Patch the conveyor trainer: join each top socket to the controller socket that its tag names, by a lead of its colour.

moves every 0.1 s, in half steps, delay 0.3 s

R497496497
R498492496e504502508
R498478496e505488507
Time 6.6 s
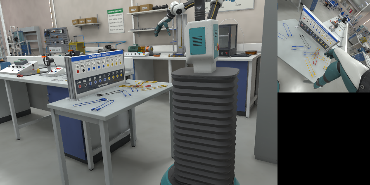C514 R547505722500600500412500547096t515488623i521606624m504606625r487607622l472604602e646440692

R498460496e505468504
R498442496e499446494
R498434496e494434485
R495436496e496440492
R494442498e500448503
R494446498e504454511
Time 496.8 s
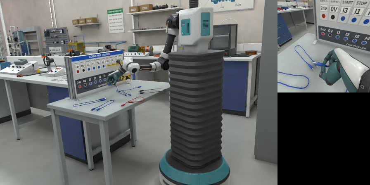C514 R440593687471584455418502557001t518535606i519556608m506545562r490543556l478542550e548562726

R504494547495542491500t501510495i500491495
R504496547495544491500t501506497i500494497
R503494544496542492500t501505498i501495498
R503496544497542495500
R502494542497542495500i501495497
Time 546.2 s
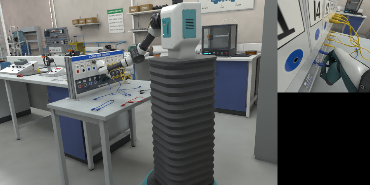C514 R415598746459587529558500581000t516536605i519556608m507544563r490543556l478542551e496539689

R478490511
hold
hold
hold
R488488506t507519489i505479486
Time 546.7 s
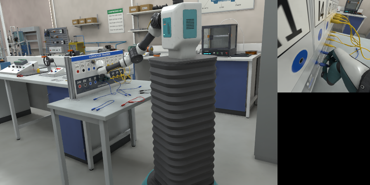C514 R414598747460587529559500581000t513537604i518557608m507545562r490543556l478542551e493539686

R493488502t502507497i501492496
R497490500t500499500i500501500
R501492496t500497501i500503500
R508494491t501496500i500503500
R516496487
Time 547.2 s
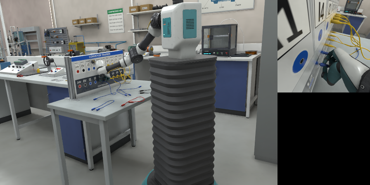C514 R414597747459586530558500581000t512537604i518557608m507545562r490543556l478542551e493539687

R521496484t500499499
R521498484t500501500
R518498484
R516500487
R510500490
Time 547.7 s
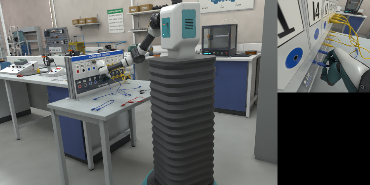C514 R416597745459586529558500582005t512533604i518560608m507545562r490543556l478542551e497539690

Rt501500500i499501499m500499503r500499502l500499501
Rt503499501m500499506r500497503l500500503
Rt504499502i500501500r500498506l500499504
Rm500500506r500499504l501497504
Rt503504501i501495500m500499507r500500507l501498506
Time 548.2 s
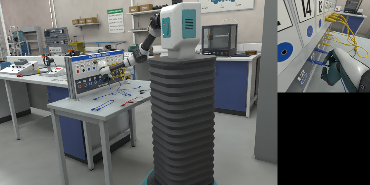C514 R418598743459586529558500582004t513534605i518561608m507545564r490542557l478541552e501540692

R503496500t502505500
Ri500495500
Ri500495500
Ri500495500
Rt500501498i501495497m500500499r500500499l500500499
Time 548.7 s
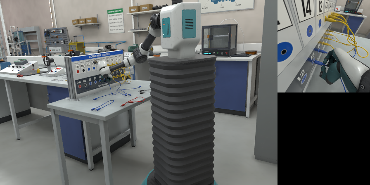C514 R418598743459586529558500582000t517537606i519557608m507543574r490540565l479539559e501540692

Rt501509494i502489493m500500497r500500497l500500497
Rt502515491i503485490l501500497
Rm500500497r500500497
Rt501516491i500485490m500500497r500500497l501501498
Ri502484489m500500497l500500498
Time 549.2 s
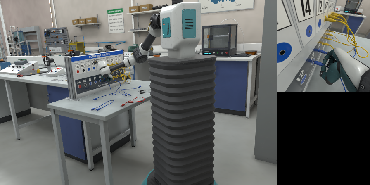C514 R419598743460587529558500581000t518537606i522554608m507543572r490540564l479539558e501540693

Rm500500497r500500497l500500498
R498496499m500500497r500500497l500500498
R496494499
R492494501m500500497r500501497l500501498
R487492503
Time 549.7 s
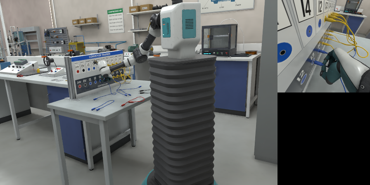C514 R418598743459586529558500582000t517538606i519553608m507543568r490540560l479540555e501540693

R483492505
R481492505m500501498r499501499l500501499
R481494505
R481492505
R481492505m500501499r500502499l500501499
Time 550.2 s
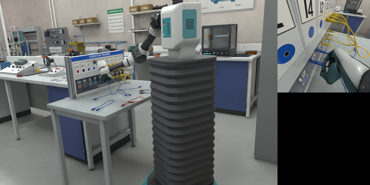C514 R417598744459587529558500581000t517538605i519553608m507543564r491541557l479541552e499540691

hold
hold
R486492502
R493494499
R498494496
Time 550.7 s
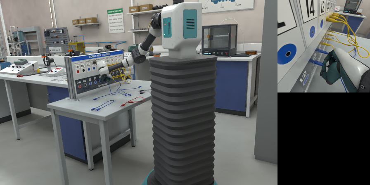C514 R417598744460587530558499581000t517539605i519553607m507545562r490543556l478542551e497540689

R502496494
R503496493
hold
hold
hold
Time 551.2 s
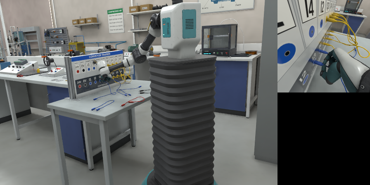C514 R417598744459586530558500581000t517539605i519553607m507545562r490543556l478542551e499540691

R499496494t502513492i503486491m500500501r500500501l501499501
R500496497t501505497i501495496m500499505r500499502l500500502
Rt500495500i499506499m500497508r500498505l501497505
R501496496t500492501i499510500m499499509r500498508l500498504
R502490494t500491502i499510501r500498507l500499503
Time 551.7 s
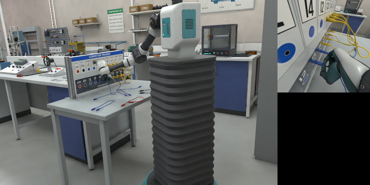C514 R417598744459586529558500582000t518539605i519553608m507545563r490543556l478542551e500540692

R505484494t500495501m500501504l500500502
R508476496i500502500m500500502r500500502
R511472493l500500502
R513470487505496494500i500499500m500500501r500500501
R516470477510490488500l500500502
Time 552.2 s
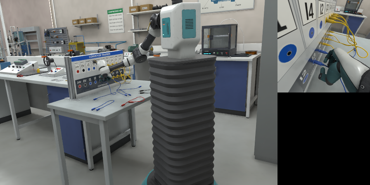C514 R417597743459586529558500582009t518530607i518564608m506544573r490540565l478540556e500539692

R522470464515484479500
R530470453517482473500
R537472445516480467500l501499501
R542476441512480463500
R544484443505480463500
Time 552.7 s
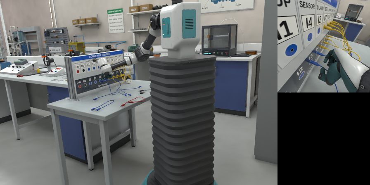C514 R421590738465588533551489585009t518530606i518564608m506543574r490540566l478540559e505538697

R544490443500482462500
R538496446493482461500
R529498451489482463500
R520496462486482463500
R513494472485482465500
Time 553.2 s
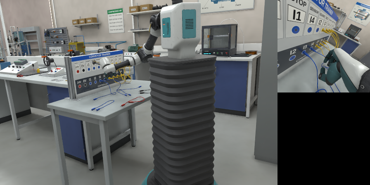C514 R432587725486593534531471591008t518530606i518564608m506543574r490540566l479539560e510540697

R508492478482482465500
R505494481481480467500
R504496480480478468500
R502498478477478471500
R502500478477478471500
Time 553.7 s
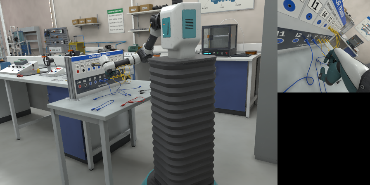C514 R437587717511597522508477597008t518530606i518564608m506543574r490540566l479539560e510540697

R504502480479476472500
R504502480477474474500
R505502478476474476500
R505504478475474477500
R503504477476472478500
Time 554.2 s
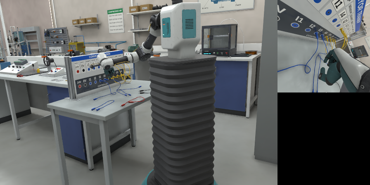C514 R439587712531595509486495599008t518530606i518564608m506543574r490540566l479539560e507537699

R500504477477470481500
R500504474475470483500
R503506474474470484500
R504504475474470484500
R503504477476468486500
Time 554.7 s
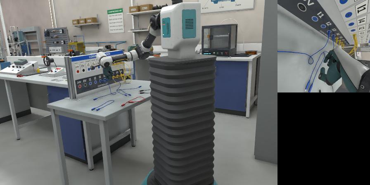C514 R440589707547588500465518592008t518530606i518564608m506543574r490540566l479539560e506534701

R502504476476468486500
R503504474476468488500
R503502474476468488500
R506502474475468490500
R507502472475466490500
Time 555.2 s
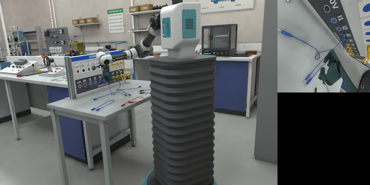C514 R441590702558581497447541574008t518530606i518564608m506543574r490540566l479539560e505531703

R509502473473466491500
R509502473473466491500
R509500473475468493500
R507500472474468494500
R509500473475466496500
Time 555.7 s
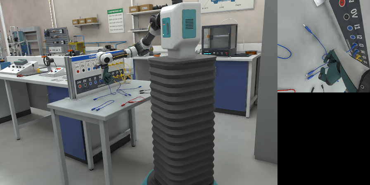C514 R442591696566575498434559547008t518530606i518564608m506543574r490540566l479539560e505528705

R510500472475466496500
R510498472474468497500
R510498472471468497500
R511500470473466499500
R511500470474466500500
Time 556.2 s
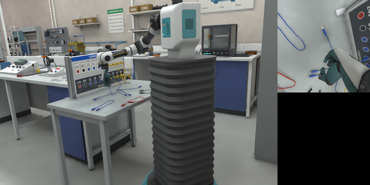C514 R444592690570572502429569515008t518530606i518564608m506543574r490540566l479539560e505524708

R511498470473468501500
R511498470470468502500
R512498469471468505500
R512498469471470505500
R514498467472470506500
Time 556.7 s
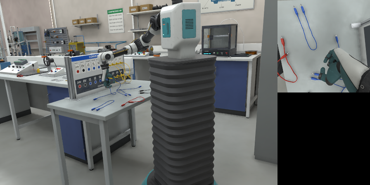C514 R447593683569572505430569479008t518530606i518564608m506543574r490540566l479539560e505520710

R512498469471472507500
R514498467470472509500
R514498467468472510500
R514498467470474512500
R514498470472476513500
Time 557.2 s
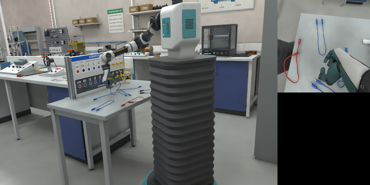C514 R450593676565576504437557447008t518530606i518564608m506543574r490540566l479539560e505516712

R511498473476480511500
R509498479481486511500
R506498487488492506500
R503498493
hold
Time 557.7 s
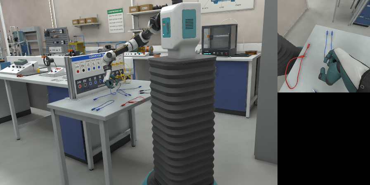C514 R452594669557582499446537424008t518530606i518564608m506543574r490540566l479539560e505512714

hold
hold
B500499496
B500495484
B499490467
B498485451
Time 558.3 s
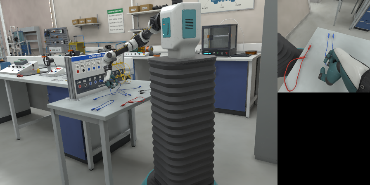C514 R452594668556583497447533422008t518530606i518564608m506543574r490540566l479539560e505512714

B498482439
B498480433
B497479430
B497480433
B498483442
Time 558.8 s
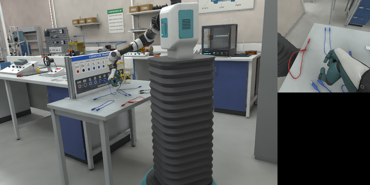C514 R460594687555583490437533429008t518530606i518564608m506543574r490540566l479539560e518512725

B499487456
B499492473
hold
hold
hold
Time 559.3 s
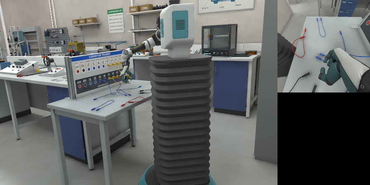C514 R479594715551583478423532445008t518530606i518564608m506543574r490540566l479539560e543511740

hold
hold
hold
hold
hold
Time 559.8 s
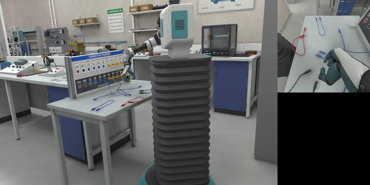C514 R480594716551583477422533446008t518530606i518564608m506543574r490540566l479539560e546512741

hold
R491502492497502507500
R480508486492506514500
R469518475485510521500
R465526467483512527500
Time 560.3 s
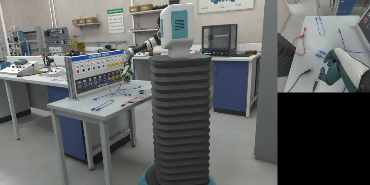C514 R480594717551583477422533446008t518530606i518564608m506543574r490540566l479539560e545512741

R467534458482510532500
R474538456483508530500
R488546464487510523500
R502550476493512512500
R509536489
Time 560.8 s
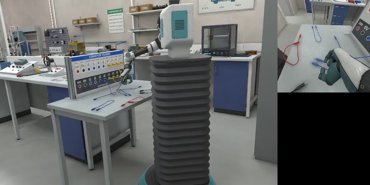C514 R472600710532587463414510449008t518530606i518564608m506543574r490540566l479539560e548519738

R504516495499504502500
R500500500
hold
hold
R507500485t500501500i500499500
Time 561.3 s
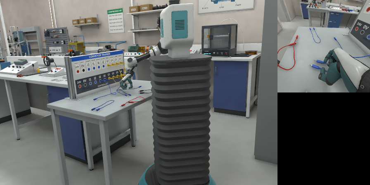C514 R472609705522587457411500454008t518530606i518564608m506543574r490540566l479539560e551529732

R513504472
R520510459
R522514454
R522520454
R520526457
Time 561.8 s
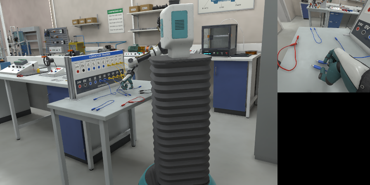C514 R473609703522587457411500454008t518531606i518563608m506543574r490540566l479539560e553529732

R519530464
R514532470
R508528481
R503522490
R499514502
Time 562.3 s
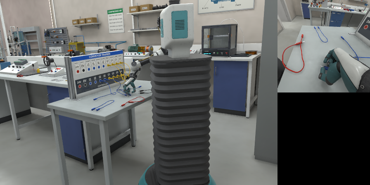C514 R478616693522587457411500454007t518531606i518563608m506543574r490540566l479539560e558535727

R494506511
R492506517
R491504521
R490504522i499501500
R491504521
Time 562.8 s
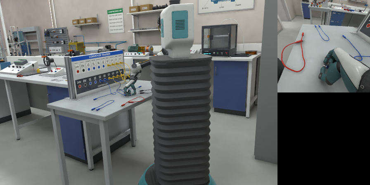C514 R479619692521588457411499454007t518531606i518563608m506543574r490540565l479539560e559539723

R489504520
R489504520
R488500518
R490498515
R490498515
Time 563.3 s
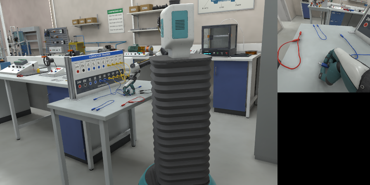C514 R476619697521588457411499454007t518531606i518563608m506543574r490540566l479539560e556539724

R492498514
R498498506
R501500496
hold
R502502494
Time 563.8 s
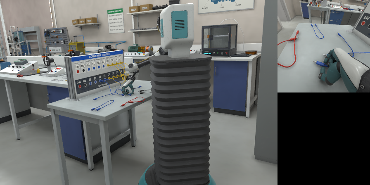C514 R474620701522587457411500454007t518531606i518563608m506543574r490540566l479539560e553539724

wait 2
R502500491t500498501i500501501
R502498488
R500500487
R501502493t499498500
hold
